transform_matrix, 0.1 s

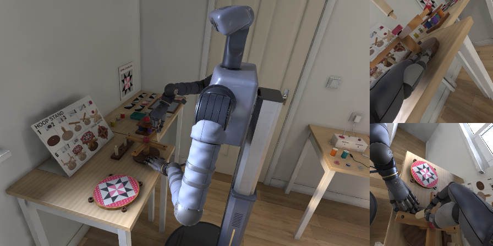R 366 -109 1056, 1 0 -100, 37 93 0, 0, tips 15 37 124, 16 57 125, 6 45 64, -10 42 58, -22 41 52. L 332 -38 824, 25 -20 -95, -72 61 -32, 30, tips 56 -104 74, 27 -144 97, 4 -154 102, -18 -145 97, -40 -124 84. Base. Camera 23 831 1650, 19 -86 -48, -96 -26 8
right matrix: -0.929 0.371 0.008 0.366 0.371 0.929 0.002 -0.109 -0.006 0.005 -1.000 1.056; gripper: 0.000; thumb: 0.015 0.037 0.124; index: 0.016 0.057 0.125; middle: 0.006 0.045 0.064; ring: -0.010 0.042 0.058; little: -0.022 0.041 0.052
left matrix: -0.646 -0.722 0.249 0.332 -0.763 0.613 -0.203 -0.038 -0.006 -0.322 -0.947 0.824; gripper: 0.030; thumb: 0.056 -0.104 0.074; index: 0.027 -0.144 0.097; middle: 0.004 -0.154 0.102; ring: -0.018 -0.145 0.097; little: -0.040 -0.124 0.084
base: 0.000 0.000 0.000

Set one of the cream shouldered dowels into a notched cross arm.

right matrix: -0.965 0.263 -0.001 0.333 0.263 0.965 0.004 -0.110 0.002 0.003 -1.000 1.041; thumb: 0.016 0.044 0.122; index: 0.017 0.050 0.123; ring: -0.011 0.042 0.058; little: -0.021 0.040 0.053
left matrix: -0.639 -0.739 0.214 0.331 -0.769 0.615 -0.173 -0.034 -0.004 -0.275 -0.961 0.815; gripper: 0.015; index: 0.027 -0.143 0.098; middle: 0.003 -0.137 0.117; ring: -0.018 -0.144 0.098; little: -0.040 -0.125 0.084
